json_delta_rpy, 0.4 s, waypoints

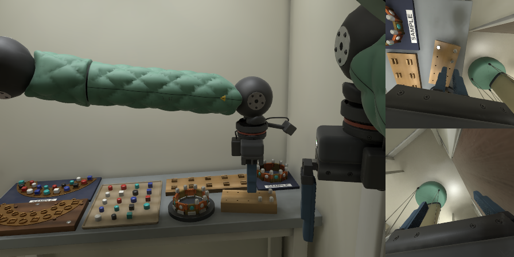R 354 -413 1018, 0 0 -100, 0 -100 0, 110. L 713 -251 887, 0 1 -100, -99 -12 0, 15. Base. Camera -13 -324 1256, 92 26 -30, 26 -96 -6

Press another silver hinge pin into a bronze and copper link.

{"right": {"position": {"x": 0.1, "y": 0.6, "z": 0.1}}, "left": {"position": {"x": 0.5, "y": -19.2, "z": -9.6}, "rotation": {"roll": -0.2, "pitch": -0.5, "yaw": -0.6}}, "base": {"forward": 0.1, "left": -0.1, "turn_left": 0.0}}
